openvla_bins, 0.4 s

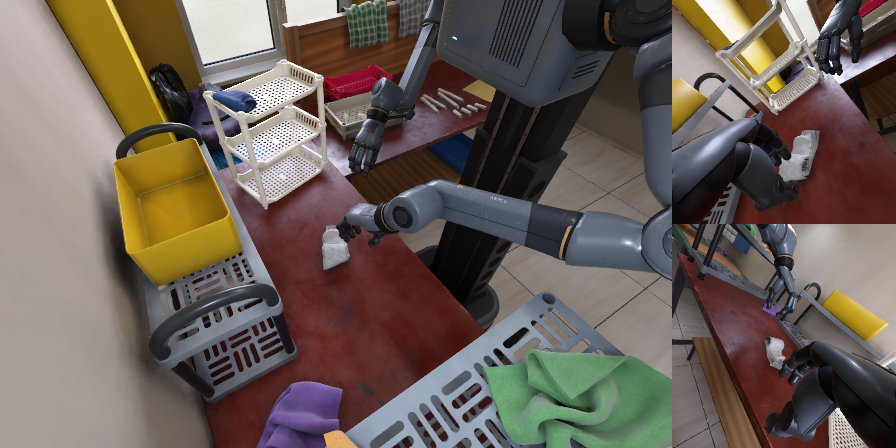R 96 -173 1003, -9 81 58, -47 48 -74, 52, tips 17 13 123, 27 81 125, 6 81 124, -16 81 121. L 66 30 791, -3 62 78, 76 52 -38, 30, tips 17 -24 123, 26 -69 124, 6 -72 124, -15 -73 121. Base. Camera 743, -3 -66 -75

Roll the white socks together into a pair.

128 128 128 128 128 128 139 128 128 128 128 128 128 128 128 128 128 128 128 99 112 162 121 168 161 89 128 128 128 128 128 128 128 128 128 128 128 128 128 128 128
